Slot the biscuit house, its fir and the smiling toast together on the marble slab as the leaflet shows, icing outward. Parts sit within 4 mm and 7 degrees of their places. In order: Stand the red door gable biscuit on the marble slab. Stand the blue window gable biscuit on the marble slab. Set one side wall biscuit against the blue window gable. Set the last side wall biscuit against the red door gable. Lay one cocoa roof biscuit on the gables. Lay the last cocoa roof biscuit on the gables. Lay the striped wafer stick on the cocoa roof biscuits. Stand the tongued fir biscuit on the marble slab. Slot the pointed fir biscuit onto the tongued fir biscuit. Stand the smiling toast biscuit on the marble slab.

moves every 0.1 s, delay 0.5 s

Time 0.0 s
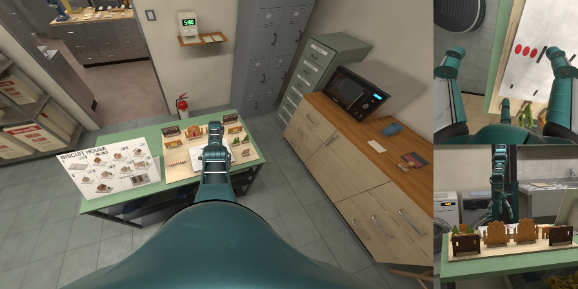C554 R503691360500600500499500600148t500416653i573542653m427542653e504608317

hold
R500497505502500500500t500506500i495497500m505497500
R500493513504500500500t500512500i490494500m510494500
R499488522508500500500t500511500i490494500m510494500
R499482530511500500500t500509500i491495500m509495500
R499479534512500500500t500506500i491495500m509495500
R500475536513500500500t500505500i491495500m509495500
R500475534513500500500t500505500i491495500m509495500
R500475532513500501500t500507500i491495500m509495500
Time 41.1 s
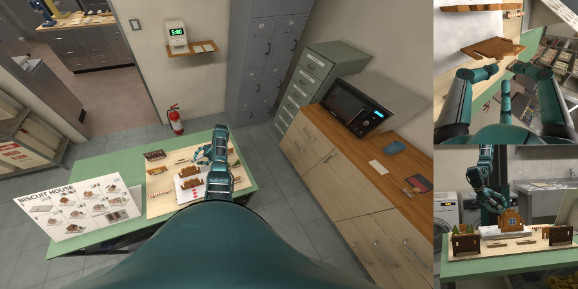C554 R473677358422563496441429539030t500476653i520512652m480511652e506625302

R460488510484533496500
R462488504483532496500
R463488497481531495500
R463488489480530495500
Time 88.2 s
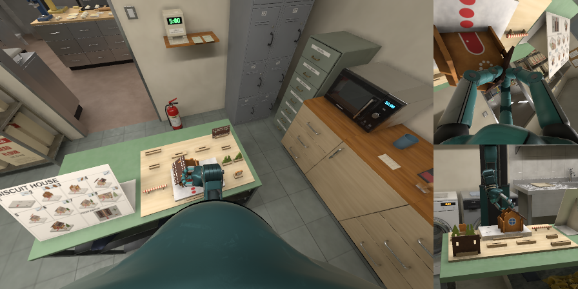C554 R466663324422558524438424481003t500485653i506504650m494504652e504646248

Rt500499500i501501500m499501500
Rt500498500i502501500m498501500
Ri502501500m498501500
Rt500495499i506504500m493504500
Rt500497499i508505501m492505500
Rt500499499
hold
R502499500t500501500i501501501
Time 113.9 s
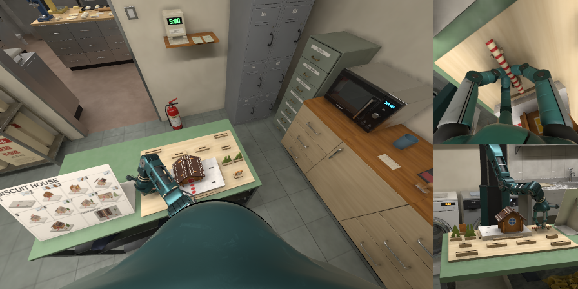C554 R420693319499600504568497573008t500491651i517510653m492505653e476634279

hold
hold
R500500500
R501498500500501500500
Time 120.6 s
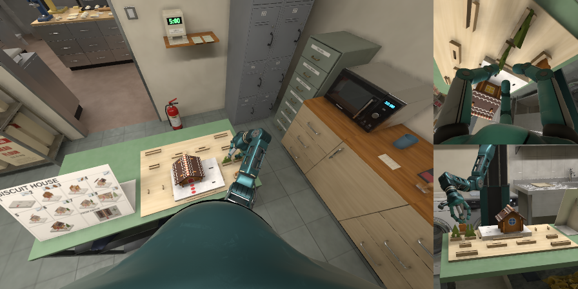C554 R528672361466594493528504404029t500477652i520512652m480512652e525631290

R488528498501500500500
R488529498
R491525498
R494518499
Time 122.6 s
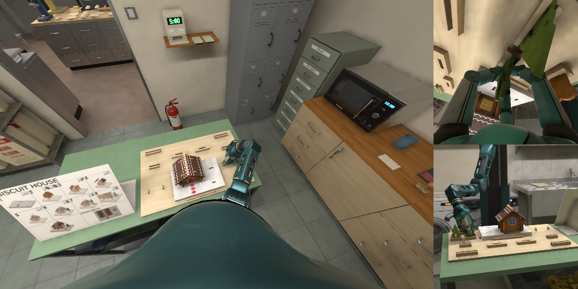C554 R522688361466594495528505404012t500486653i512507653m487508653e521634286

Rt500508497i490494495m508495494
Rt500509496i490494494m510494494
Rt500509496i493496497m508495496
Rt500510496i495496497m507495496
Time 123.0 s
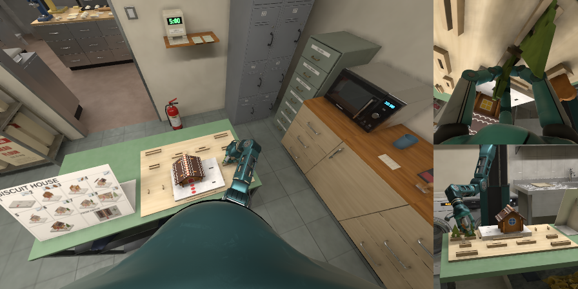C554 R522688361466594495528505404010t500484652i512507652m491505654e521634286

Rt500509496i495496497m506495496
Ri495496497m506495496
R500499500i495496497m506494496
R500493500i495496497m506494496
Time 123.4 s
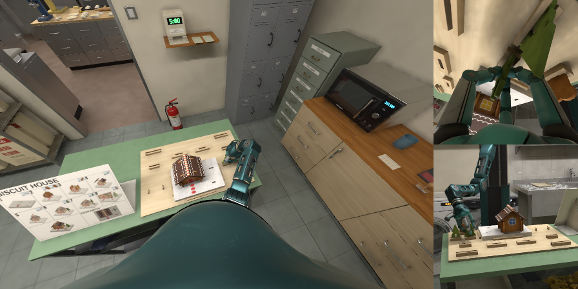C554 R522688361466594495528505404004t500485652i507504650m493504651e521634286

R500487500i496495497m506494496
R500485500i496495497m505494496
R500486500i496495497m505493496
R500491500i496495497m505493496
Ri496495497m505493496
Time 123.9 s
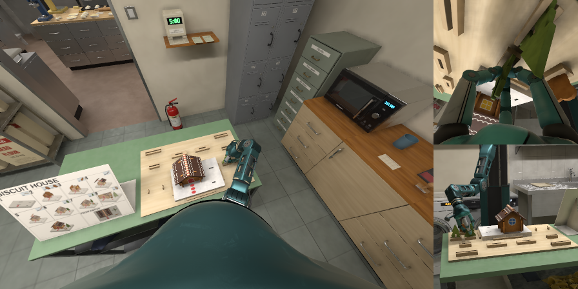C554 R522688361466594495528505404004t500485652i507504651m493504651e521634286

Ri496495497m504493496
Ri497494497m504493496
R499499499t500510495i497494497m504493496
R494492497i497494497m504492496
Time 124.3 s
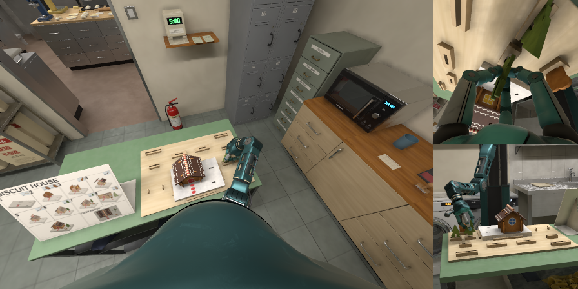C554 R522682361466594495528505404004t500485652i507504651m493504651e521634286

R488485495i497494497m504492496
R478480490501500499500i497494497m504492496
R469479485i498494498m503492497
R461485481502500499500i498494498m503492497
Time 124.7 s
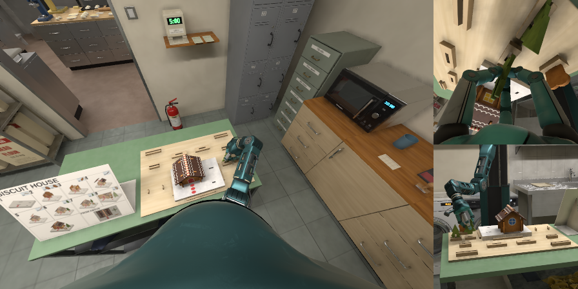C554 R522682361466594495528505404004t500485652i507504651m493504651e521634286

R459493480i498494498m503492497
R466506483502499500500i498494498m503492497
R476516488i498494498m503492497
R488519493500500500500i498494498m503492497
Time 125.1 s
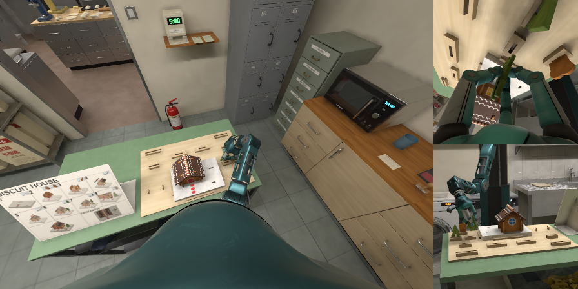C554 R516676358466594496528506404004t500485652i507504651m493504651e518636283

R496517498i498494498m503492497
R500510500i499494498m503492497
Ri499493498m503492497
Ri499493498m503492497
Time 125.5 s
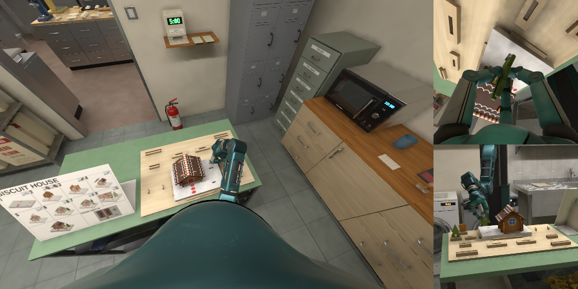C554 R500674350468595499528508404004t500485652i508504651m493504651e510642272

R500500500i499493498m503492497
Ri499493498m503493497
Ri499493498m503493497
Ri499493498m503493497
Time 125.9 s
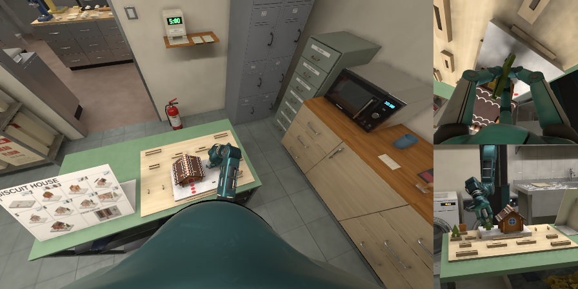C554 R497680349468595499528508404004t500485652i508504651m493504651e509642270

R500500500i499493498m503493497
Ri499493498m503493497
Ri499493498m503493497
Ri499493498m503493497
R500502500i499493498m503493497
R500504500i499493498m503493497
R500505499i499493498m504493497
R500505499i499493498m504493497
R500504500i499493498m503493497
R500504500i499493498m503493496
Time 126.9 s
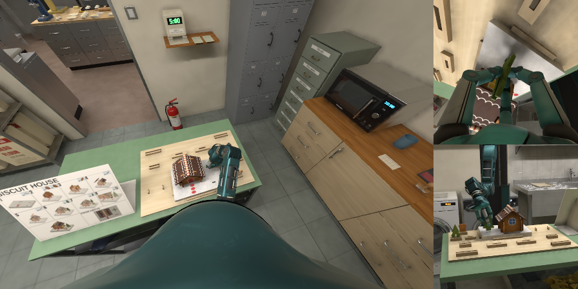C554 R497680349468595499528508404004t500485652i508504651m493504652e509642270

R500503500i499493498m503493496
R500503500i499493498m503493497
R500502500i499493498m503493497
R500502500i499493498m503493497
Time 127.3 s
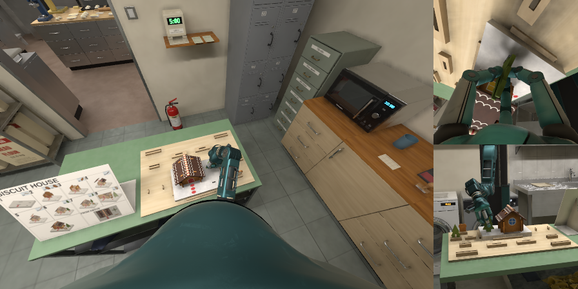C554 R497682349468595499528508404004t500485652i508504651m493504652e509642270

R500502500i499493498m504493497
R500502500i499493498m504493497
R500503500i499493498m503493497
R500504500i499493498m503493497
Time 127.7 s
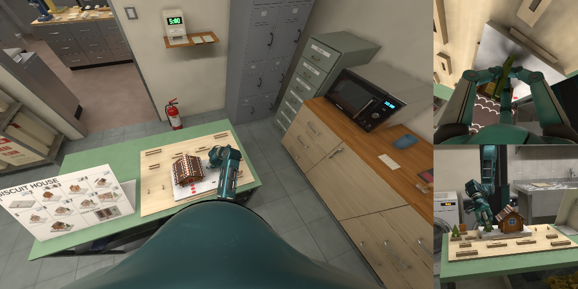C554 R497683349468595499528508404004t500485652i508504651m493504651e509642269

R500505500i499493498m503493497
R500505500i499493498m503493497
Ri499493498m503493497
Ri499493498m503493497
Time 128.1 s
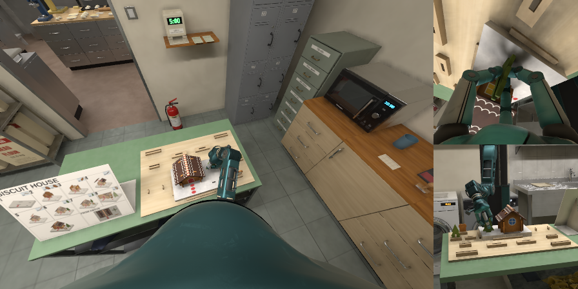C554 R497684349468595499528508404004t500485652i508504651m493504651e509642269

Ri499493498m503493497
Ri499493498m503493497
Rt500508496i499496498m503495497
Rt500503499i500498500m501498500
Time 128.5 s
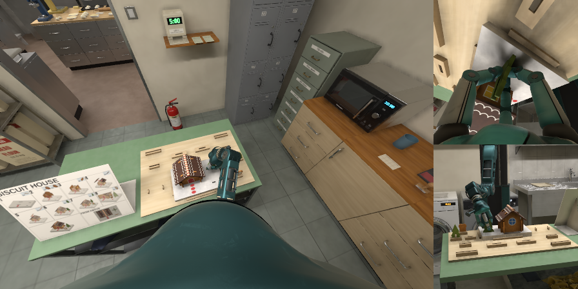C554 R497686349468595499528508404004t500485652i508504651m493504651e509643269

Rt500499500i501500500m499500500
Rt500499500i501501500m499501500
Rt500498500i502501500m498501500
Rt500498499i503502500m497502500
Rt500495499i507504500m493504500
Rt500494500i508505501m491505501
Rt500497501
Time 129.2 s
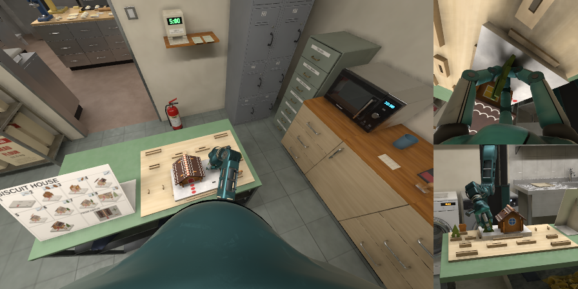C554 R497686349468595499528508404006t500483653i508505651m492504652e509643269

Rt500500501
R500498500i502501501
R503491500t500501500
R506482500
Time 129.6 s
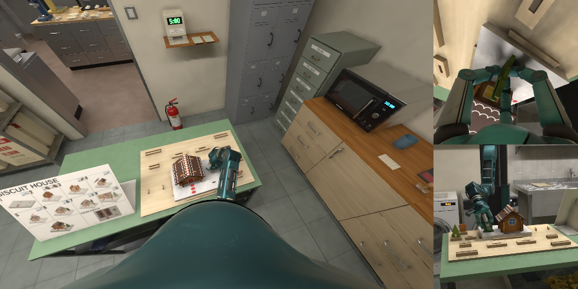C554 R497686349468595499528508404016t500480652i513507651m488507651e509643269

R508477500
R509475501
R510473501500497500500
R510473502500493500500t500498500i502501500m498501500
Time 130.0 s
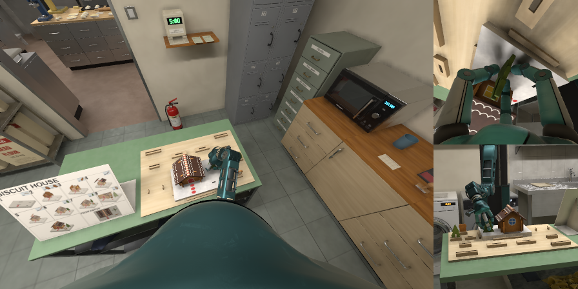C554 R498686349468595499528508404025t500478653i518510652m482510652e509643269

R510480503499483498500
R510486505499472497500m498501500
R511490507500466497500
R511492509501464497500
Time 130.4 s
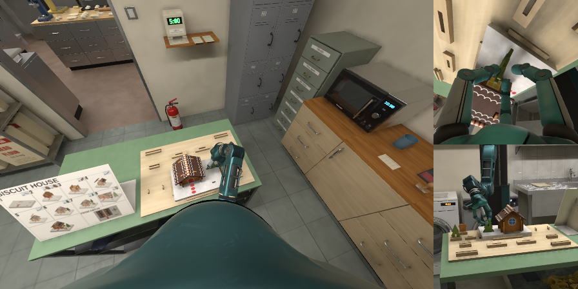C554 R501676349468595499528509405025t500478653i518510652m482510653e510642271

R511492513503464497500
R510492518506465496500
R509493526510466496500
R509495533513467495500
